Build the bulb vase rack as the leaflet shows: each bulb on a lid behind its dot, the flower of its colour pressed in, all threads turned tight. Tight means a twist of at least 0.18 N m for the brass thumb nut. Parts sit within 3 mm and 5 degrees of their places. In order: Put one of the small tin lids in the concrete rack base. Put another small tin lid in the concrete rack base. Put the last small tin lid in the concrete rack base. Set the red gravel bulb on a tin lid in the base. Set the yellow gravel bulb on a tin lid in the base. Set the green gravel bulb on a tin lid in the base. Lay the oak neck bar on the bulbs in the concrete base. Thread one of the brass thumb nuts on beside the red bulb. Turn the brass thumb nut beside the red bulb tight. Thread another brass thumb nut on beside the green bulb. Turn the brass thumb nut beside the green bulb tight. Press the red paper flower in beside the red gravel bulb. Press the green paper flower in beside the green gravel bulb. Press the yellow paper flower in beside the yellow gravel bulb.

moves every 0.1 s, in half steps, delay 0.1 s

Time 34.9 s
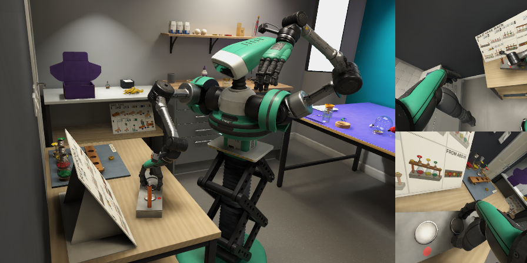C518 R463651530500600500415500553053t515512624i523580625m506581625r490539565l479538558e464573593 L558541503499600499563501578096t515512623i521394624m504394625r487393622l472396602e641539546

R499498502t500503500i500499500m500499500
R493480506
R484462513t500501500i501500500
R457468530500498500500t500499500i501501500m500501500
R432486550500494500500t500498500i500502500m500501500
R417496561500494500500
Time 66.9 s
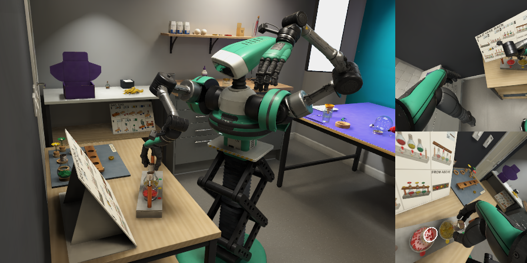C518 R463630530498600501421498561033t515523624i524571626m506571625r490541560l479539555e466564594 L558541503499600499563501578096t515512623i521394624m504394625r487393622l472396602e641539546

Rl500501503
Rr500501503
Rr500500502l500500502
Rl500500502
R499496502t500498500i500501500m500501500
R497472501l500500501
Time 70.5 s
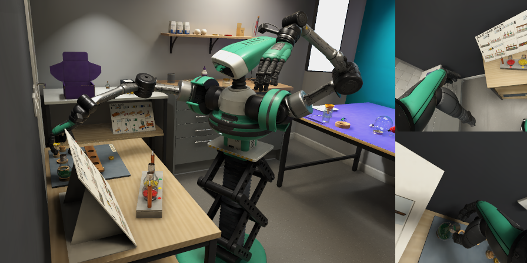C518 R370630550500600500402500483037t515521624i523573626m506573625r490540566l478539559e440573627 L558541503499600499563501578096t515512623i521394624m504394625r487393622l472396602e641539546

R500522500
R500512500
R500504500
hold
hold
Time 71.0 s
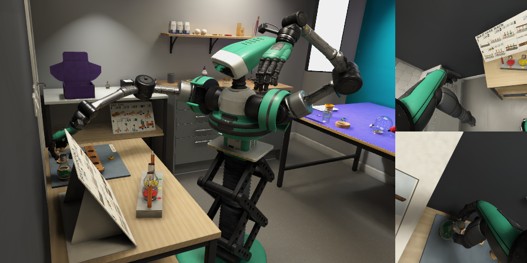C518 R370634550500600500401500483037t515521624i523573626m506573625r490540566l478539559e440574626 L558541503499600499563501578096t515512623i521394624m504394625r487393622l472396602e641539546

R499500502
R498500504
hold
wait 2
Rt500506500i500494500m500494500
Rt500511500i500489500m500489500
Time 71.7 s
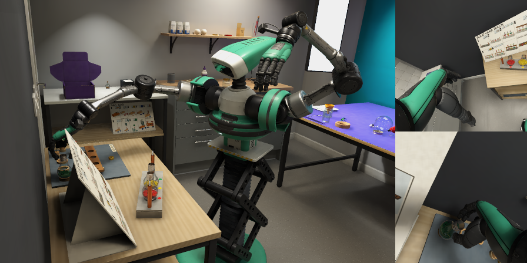C518 R370634551500600500402500483034t515522624i524571626m506571625r490540566l478539559e440574627 L558541503499600499563501578096t515512623i521394624m504394625r487393622l472396602e641539546

Rt500504499i500498499m500498499
Rt500501500i500498500m500499500
Ri500499500m500499500
Rt500504500i500495500m500496500
Rt501509498i499494498m500494498r500500497l501500498
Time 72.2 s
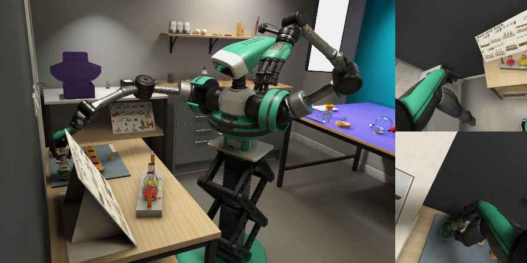C518 R370634551500600500402500483023t515527624i524565626m506565625r490540566l478539559e440574627 L558541503499600499563501578096t515512623i521394624m504394625r487393622l472396602e641539546

Rt501500500i500499500m500497500r499500500l501500500
Rt500503499i500498499m500499499
Rt501508498i500495499m500498499r500500499l500500499
Rt500509498r500500497l500500497
Ri499496499
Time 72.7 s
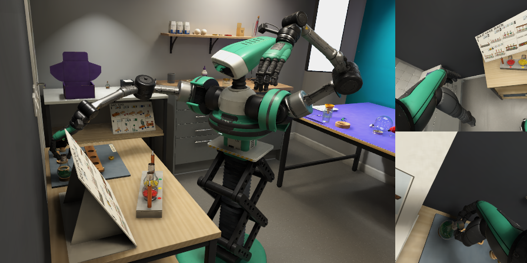C518 R370634551500600500402500483020t515528624i524564625m506563625r490540564l479540558e440574627 L558541503499600499563501578096t515512623i521394624m504394625r487393622l472396602e641539546

R500492500r500500497l501501498
R500478500t501507499r500500497l501501498
R500460500i499495499l501501498
R499446502r500501497l500500498
R499432502
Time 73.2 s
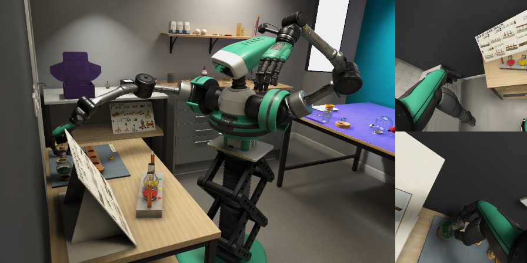C518 R369627551500600500402500483020t515529624i524564626m506563625r490540560l479541554e440571627 L558541503499600499563501578096t515512623i521394624m504394625r487393622l472396602e641539546

R500416500r500501498l500500498
R512414498500502500500t501508498m500497499r500501498l500501498e512460498
R529424497500506500500t501509497i499494498
R558448496500514500500t502511497m500496499r500501498l500501499
R586474496500522500500r500501499
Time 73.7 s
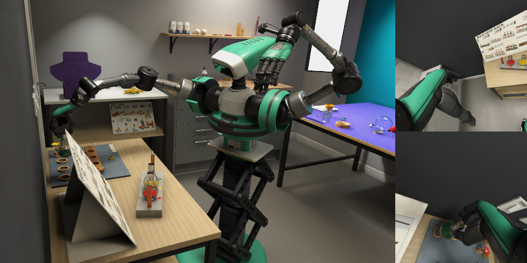C518 R376608550500600500401500488019t515529624i524564625m506563625r490542557l478541552e442562629 L558541503499600499563501578096t515512623i521394624m504394625r487393622l472396602e641539546

R604494495500528500500l500500499
R608500495501530498500i499493498r499501499
R611500494501528498500
R611500492501528498500
R611500494501530498500
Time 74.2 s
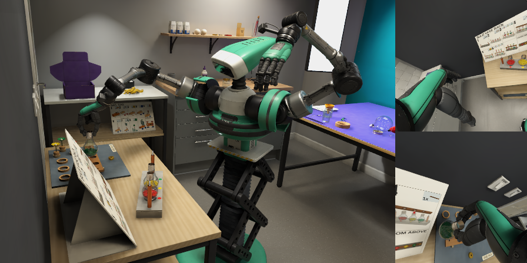C518 R404607550499600499401499513019t515529624i524564625m507563625r489543556l478542551e444555632 L558541503499600499563501578096t515512623i521394624m504394625r487393622l472396602e641539546

R611502494501530498500
R611500494501528498500e520478467
R611500492501528498500
R611500492501530498500
R611502492501530498500
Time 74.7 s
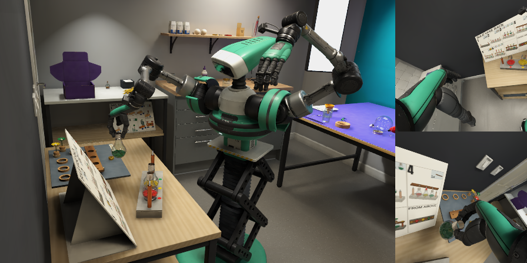C518 R433607549499600499408499539019t515529624i524564625m507563625r489543556l478542551e449550624 L558541503499600499563501578096t515512623i521394624m504394625r487393622l472396602e641539546

R611502494501528498500e539474453
R611502494501528498500e552460452
R597510495501526498500e551466456
R575530496501520498500
R546554497501512498500
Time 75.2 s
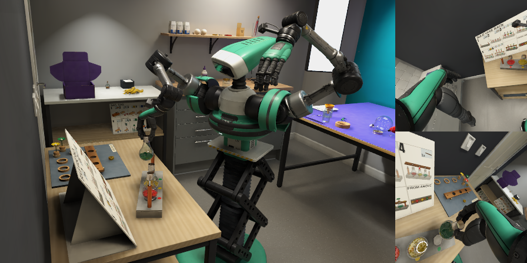C518 R459610548499600500419499559019t515529624i524564625m507563625r489543556l478542551e460544613 L559541503499600499563501578096t515512623i521394624m504394625r487393622l472396602e641539546

R520570499
R503570499501502498500
R500558500
R502536501
R502514501
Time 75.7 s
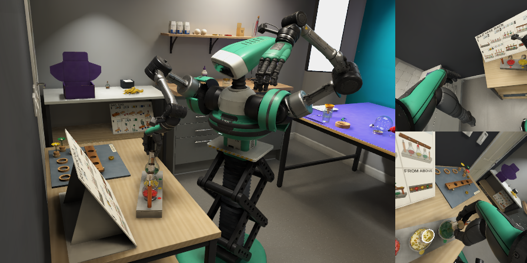C518 R462625548500600500421499561019t515529624i524564625m507563625r489543556l478542551e459550608 L558541503499600499563501578096t515512623i521394624m504394625r487393622l472396602e641539546

hold
hold
hold
R497508503499500497500
R496516505500500496500
R498518506
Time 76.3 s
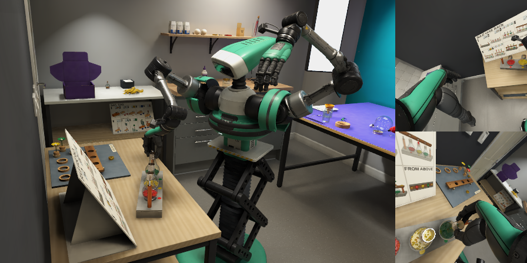C518 R461627548501600500421501561019t515529624i524564625m507563625r489543556l478542551e458551609 L558541503499600499563501578096t515512623i521394624m504394625r487393622l472396602e641539546

R498514504
R499508502498500499500
hold
hold
Rt500507498i499495499m500497499
